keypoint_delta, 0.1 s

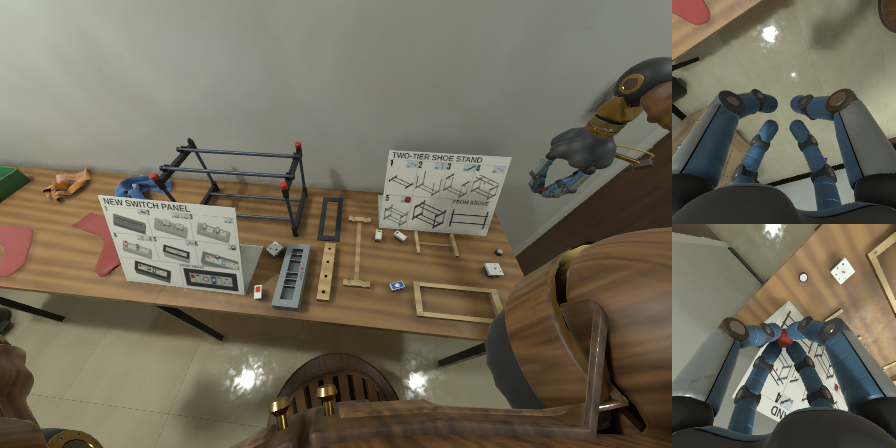R 623 456 500, 1 100 0, -100 1 5, 17, tips 0 -18 178, 19 0 178, 0 18 179, -18 0 178. L -1019 379 120, 0 100 0, 97 0 23, 30, tips 0 25 179, 25 0 179, 0 -25 179, -25 0 179. Base. Head -13 51. Camera 1529, 0 78 62, 100 0 0

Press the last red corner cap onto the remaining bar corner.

R474472494483500503512499494t500515492i480501488m500478486r521500487 L500500500496500499505500501t500499499i500500500m500500500r500500500 B500500500 E500500
